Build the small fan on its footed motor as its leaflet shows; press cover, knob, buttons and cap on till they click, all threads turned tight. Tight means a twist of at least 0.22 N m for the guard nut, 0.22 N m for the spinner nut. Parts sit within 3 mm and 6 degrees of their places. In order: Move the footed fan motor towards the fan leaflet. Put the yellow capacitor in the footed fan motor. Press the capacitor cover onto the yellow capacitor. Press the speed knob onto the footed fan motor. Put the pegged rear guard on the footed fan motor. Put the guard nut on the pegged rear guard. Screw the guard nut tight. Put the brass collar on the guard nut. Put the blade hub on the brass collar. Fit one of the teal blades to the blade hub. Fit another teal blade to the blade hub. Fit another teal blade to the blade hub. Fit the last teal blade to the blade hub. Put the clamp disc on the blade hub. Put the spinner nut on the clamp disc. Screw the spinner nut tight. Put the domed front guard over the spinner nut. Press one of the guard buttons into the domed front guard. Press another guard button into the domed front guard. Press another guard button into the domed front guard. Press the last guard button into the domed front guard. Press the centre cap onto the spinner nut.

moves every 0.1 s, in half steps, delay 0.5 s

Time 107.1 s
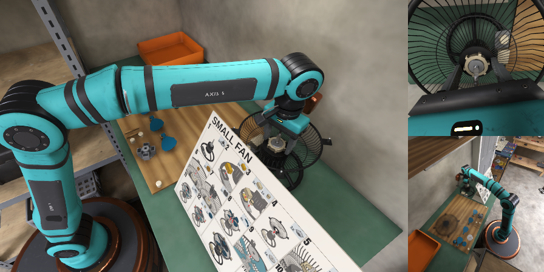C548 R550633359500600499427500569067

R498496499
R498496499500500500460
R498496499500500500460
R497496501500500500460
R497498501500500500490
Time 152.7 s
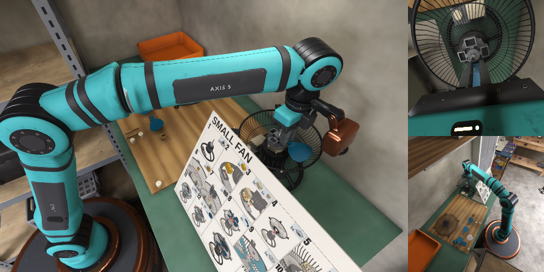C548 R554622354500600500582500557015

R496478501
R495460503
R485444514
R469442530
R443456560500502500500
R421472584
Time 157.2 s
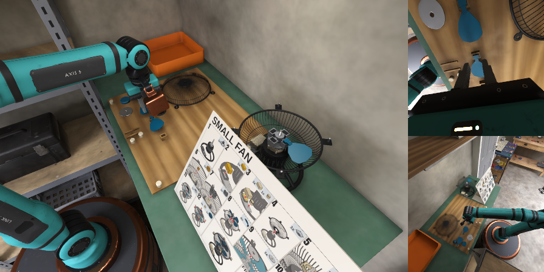C548 R442643416498600503586500551028

R498528499
hold
hold
hold
R501498498502500501472
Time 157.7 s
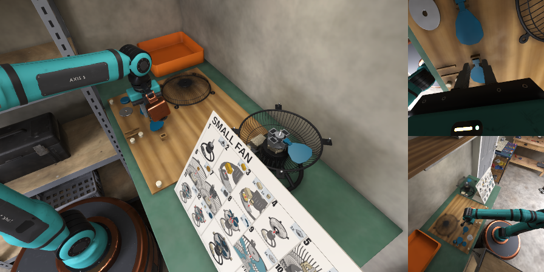C548 R442650416498600503586500551028

hold
hold
R499498497
hold
hold
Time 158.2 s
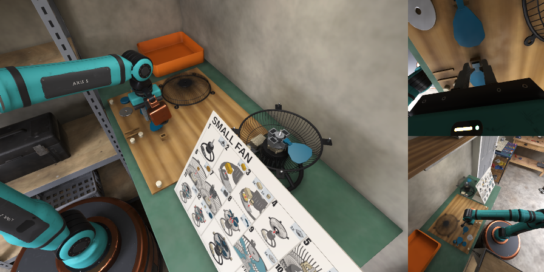C548 R442654416498600503585500552028

R499480497
R499458497
R503426497
R509408492500498500500
R528408486500478500500
R548418473499454497500
R580428460499422497500
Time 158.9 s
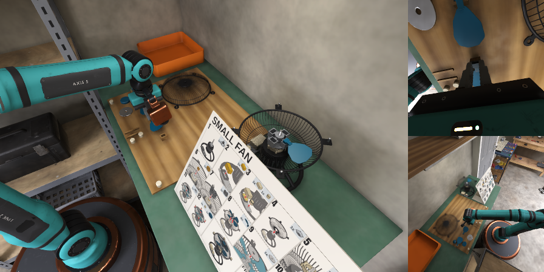C548 R442654416498600504585500552015

R603430447499402496500
R621430438501388496500
R628428434501382496500
R633428433501378496500
R632430435500376494500
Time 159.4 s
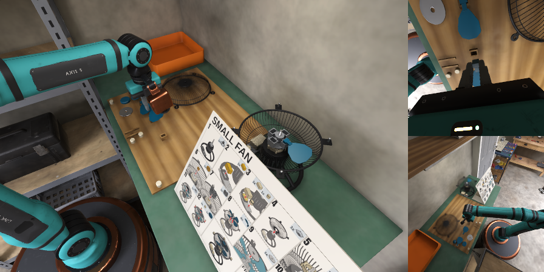C548 R445639414498600503581500559015

R622436438500380494500
R605442445500386494500
R589450453499404496500
R573458460499426497500
R573462462501442498500
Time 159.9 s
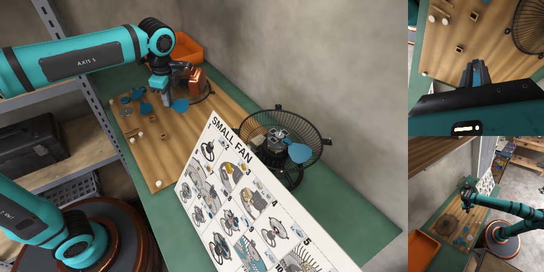C548 R467625403497600503521498598015

R580462458501448498500
R585468458501452498500
R580476458498454499500
R578486460498446499500
R578492458498428499500
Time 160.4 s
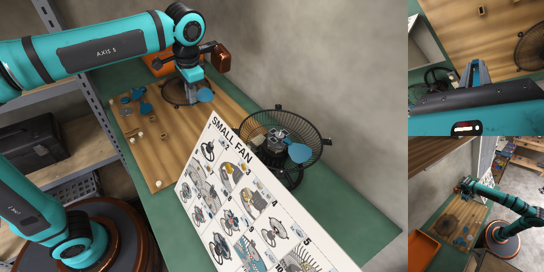C548 R488615393499600502451498587015

R597494451499404497500
R619496441499386497500
R637498432499376497500
R648498425499372497500
R636500430498378499500
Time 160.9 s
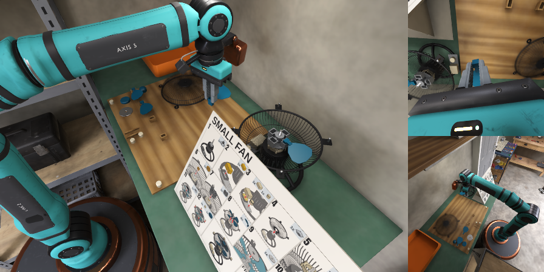C548 R504609386499600501425498566015

R616502440498388499500
R590506455498414499500
R567510467499442497500
R545518477501468498500
R526530485
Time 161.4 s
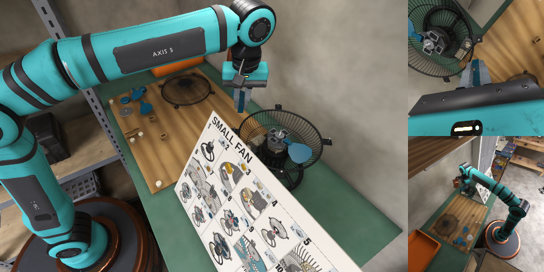C548 R527609374499600501400499499015

R510534495
R503530499
R497520501
hold
hold
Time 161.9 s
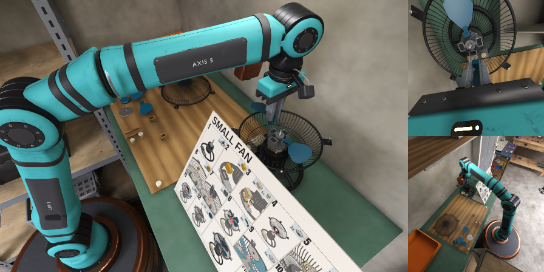C548 R545611365500600500416500445015

hold
hold
hold
R497496501
R497496503
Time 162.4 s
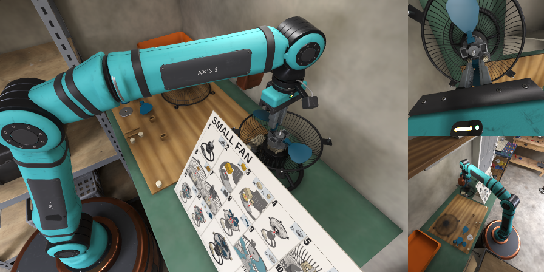C548 R547616364500600500418500443015

hold
R495496503
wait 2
R497496501498500499500
R498498499496500501500
R498500499
R498506499496500501500
R498508499
R498512499
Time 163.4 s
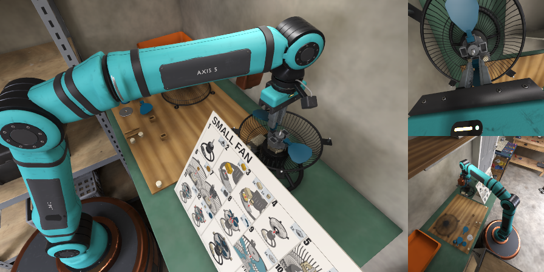C548 R547616364500600500418500443015

R497512501
R496514501
R496514501
R496514501
R497512501
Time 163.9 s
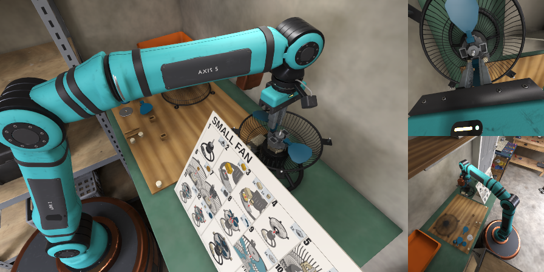C548 R547617364499600498418499443015

R497510501
R497508501
hold
hold
hold
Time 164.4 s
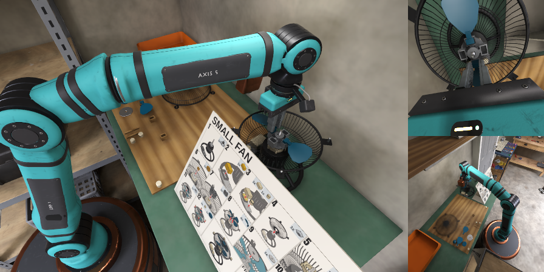C548 R547620364499600498418498443015

R498498499500500500510
hold
hold
hold
R496480501
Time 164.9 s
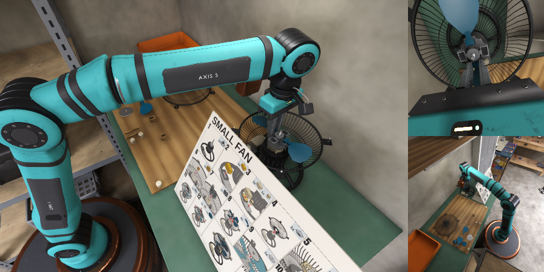C548 R547622364500600498418498443015

R493462502
R482448511
R466448523500500500503
R435468540500502500500
R408490557
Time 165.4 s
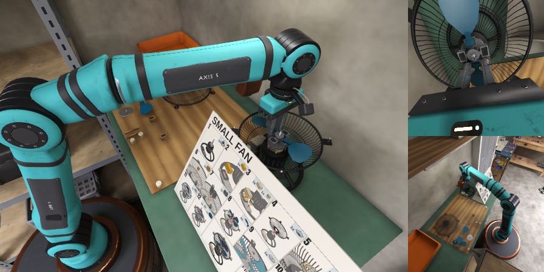C548 R547622364499600498418498443025

R383510570502502501500
R370520580
R362524584504502501500
R359526587
R358526589
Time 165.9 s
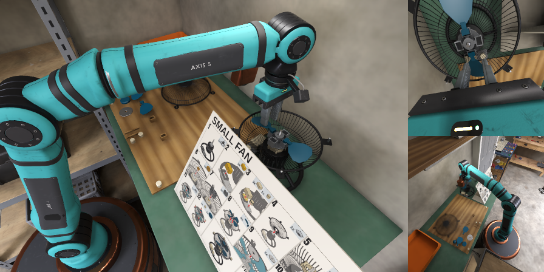C548 R541615368499600498417498444028

R358526589502502501500
R359526587504502501500
R359526587
R359526587504502501500
R359526587
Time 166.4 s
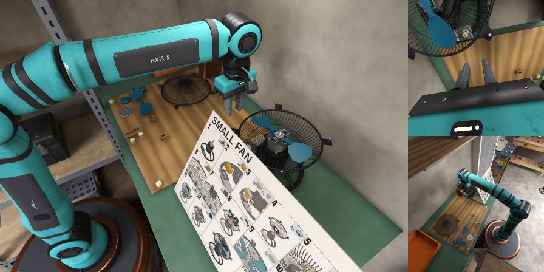C548 R516619384499600499417499445028

R359524587504502501500
R359526587
R359526587
R359526587503502503500
R359526587
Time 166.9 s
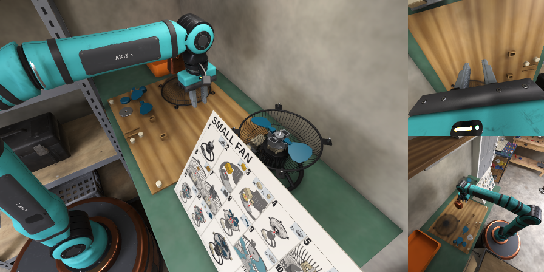C548 R489625401499600500416499446028

R359526587503502503500
R360526585504502501500
R361526586
R370532580504502501500
R382536574
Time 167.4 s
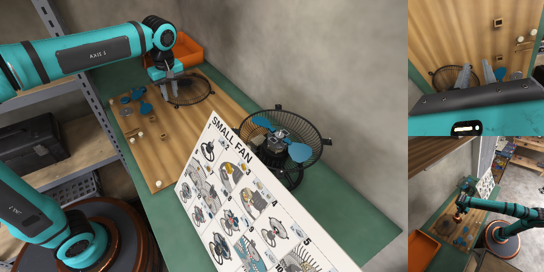C548 R462630418499600501415500447028

R413540554
R442540536
R471528518
hold
hold
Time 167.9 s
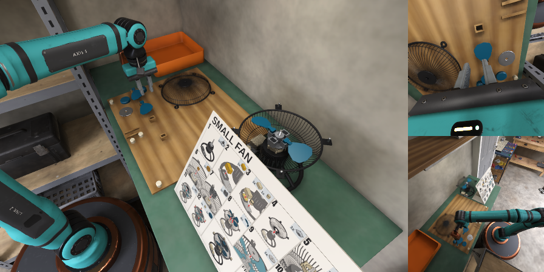C548 R436636435499600502415500448028

R498500499
R499498497502500501500
hold
R499498497
R501504498
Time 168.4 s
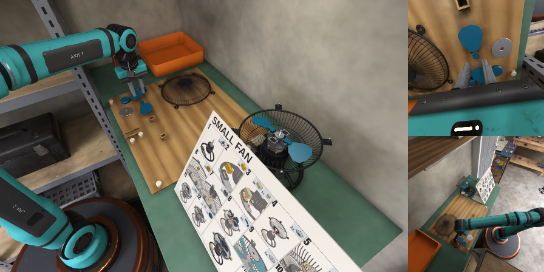C548 R427643441499600502414500448028

R501516496
R502532494
R502546494
R502552494
R501550496
R499536497
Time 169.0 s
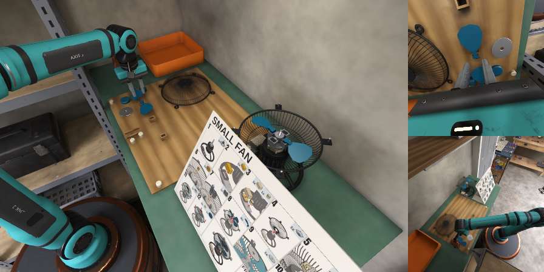C548 R426643441498600503415500448028

R499520497
hold
hold
hold
R499498497500500500472
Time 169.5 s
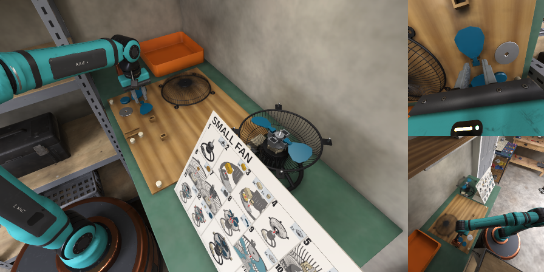C548 R427652440498600503414500448028

hold
hold
hold
hold
hold
hold
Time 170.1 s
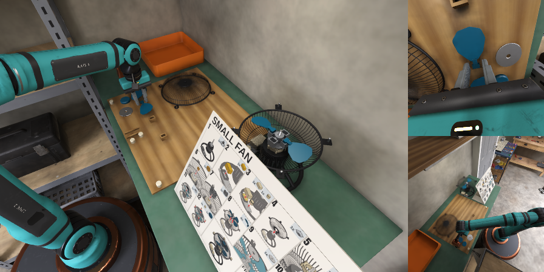C548 R427654440498600503414500448018

hold
R501498496
R502498494
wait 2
R501480496
R502458494
R505426491
R511408487500502500500
R534412471500512500500
R561428454500524500500
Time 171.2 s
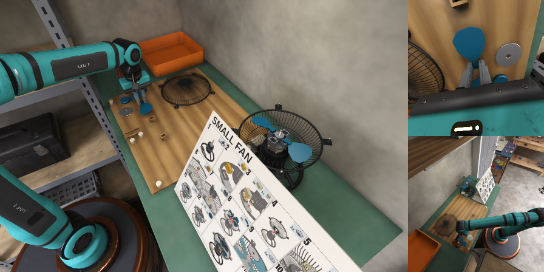C548 R427654440498600503414500448015

R593446431498536499500
R615456415498542499500
R628460406498546499500
R634462402498548499500
R634464402498550499500
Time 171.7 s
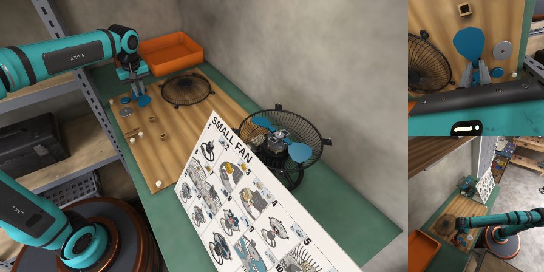C548 R430641438498600503413500450015

R635464400496550499500
R635464400496548499500
R635464400496548499500
R635464400496548499500
R635464400497550497500
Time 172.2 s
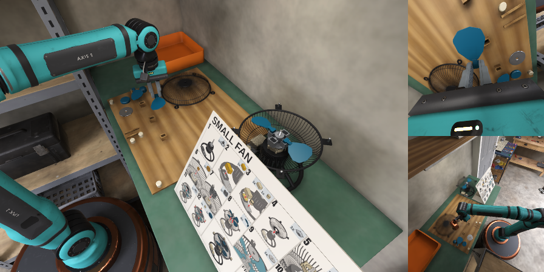C548 R452632422498600504403499477015

R635464400497550497500
R635464400499550497500
R635464400498548499500
R636464403498548499500
R634464402496548499500
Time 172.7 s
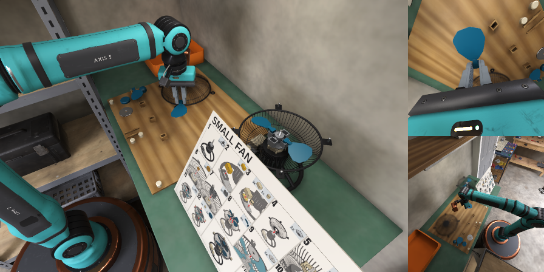C548 R478626403498600503401498510015

R636464403496550499500
R635464400496550499500
R635464400496550499500
R632466401496550499500
R628468406496550499500
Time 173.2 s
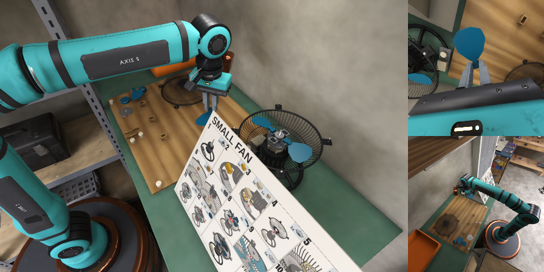C548 R505619384499600502409498542015

R612480418498542499500
R590492434498532499500
R558512457498520499500
R530526478
R511530491
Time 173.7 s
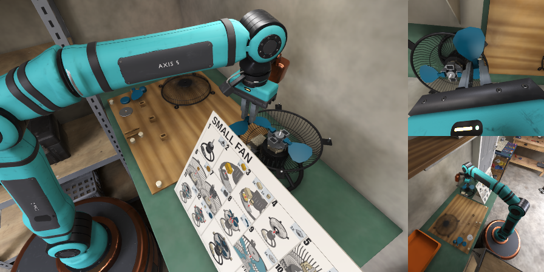C548 R531612365500600501428499570015

R503526499
hold
R497506501
hold
hold
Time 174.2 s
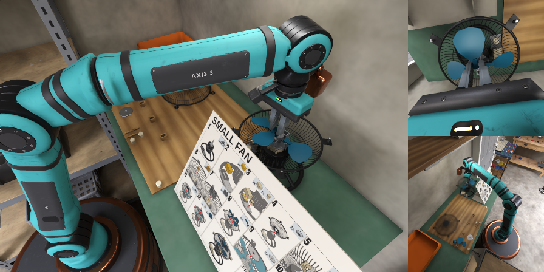C548 R545613355500600500442500582015

hold
hold
hold
hold
R497496503
hold
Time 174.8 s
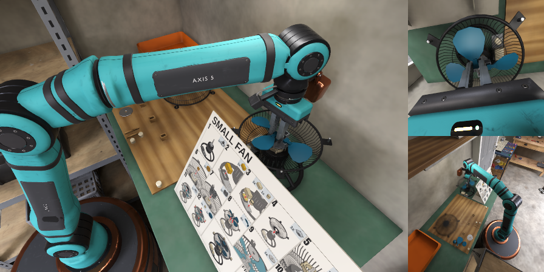C548 R546616354500600500442500582015

hold
R494498505
R492500506
R491500508
hold
R495500503
R496504501
R496508501
R497512501
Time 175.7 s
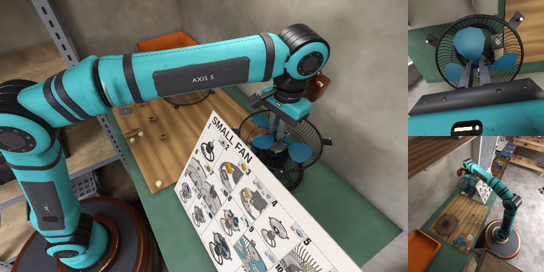C548 R545616355500600500442500582015

R497512501
R497514501
R497512501
R497514501
R497512501
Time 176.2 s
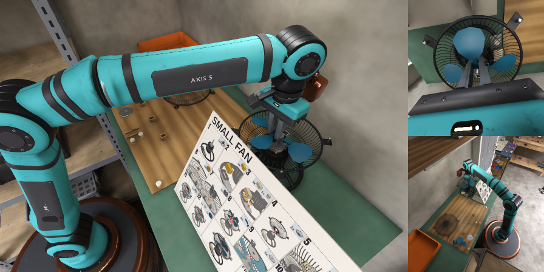C548 R545617356500600500442500582015

R497514501
R497510501
R497506501
hold
hold
